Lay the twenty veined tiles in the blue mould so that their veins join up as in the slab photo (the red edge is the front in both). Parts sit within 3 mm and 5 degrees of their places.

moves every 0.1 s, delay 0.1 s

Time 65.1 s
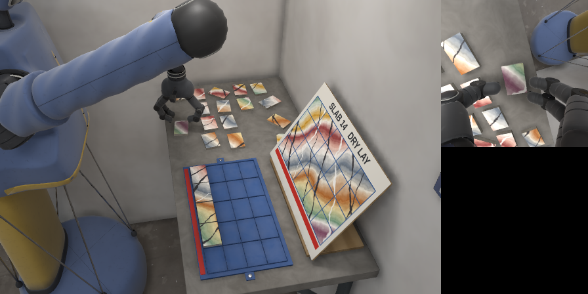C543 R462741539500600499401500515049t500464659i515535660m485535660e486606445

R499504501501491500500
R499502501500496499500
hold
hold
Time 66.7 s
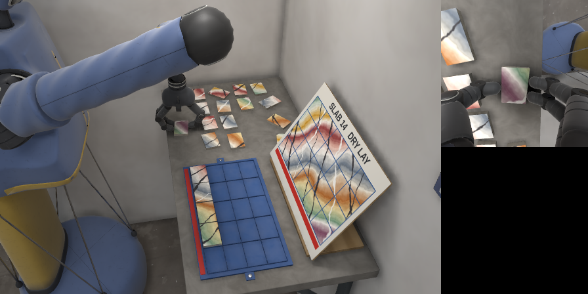C543 R461749539500600500400500497049t500464659i515535660m485535660e489612447

Rt500505500i500495500m500495500
Rm500495500
Rt500505500i500495500m500495500
Rt500503499i500498499m500498499
Rt500506498i500497498m500496498
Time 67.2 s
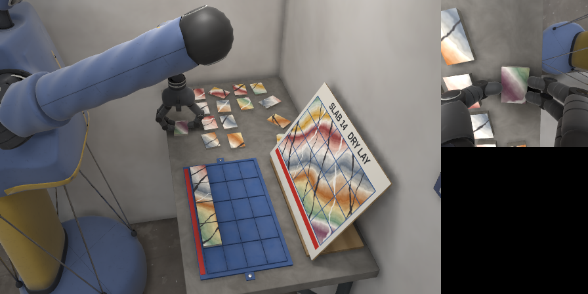C543 R461748539500600500400500497041t500467659i515531661m485531661e489612447

Rt500509496i500495497m500494497
hold
Ri500494498
R499494501
R499487499500501500500
R500478493500504500500e492486484
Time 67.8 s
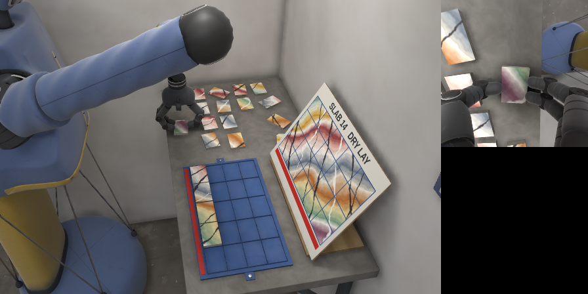C543 R462747539500600500400500497041t500467659i515531660m485531660e489611447

R503474484500509500500e489483473
R506479469500517500500e490491458
R510488455500524500500e490499445
R513495445499528501500e488505436
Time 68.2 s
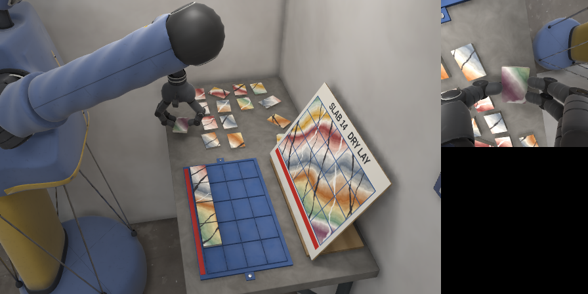C543 R464738528500600501401500517041t500467659i515531660m485531660e484605436

R514498443499530501500e485508435
R513498441499532500500e482509433
R513498441499532500500e478510433
R513499441499531500500e474512435
